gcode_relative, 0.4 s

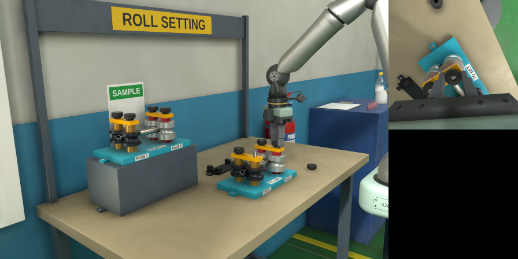R 97 -379 984, -1 0 -100, 47 88 0, 32. Base. Camera 1135 193 1272, -72 -66 -20, -67 74 -3

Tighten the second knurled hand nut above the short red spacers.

G91 G1 X-0.8 Y0.6 Z-0.1 A-0.1 B-0.3 C-13.6 S42.2
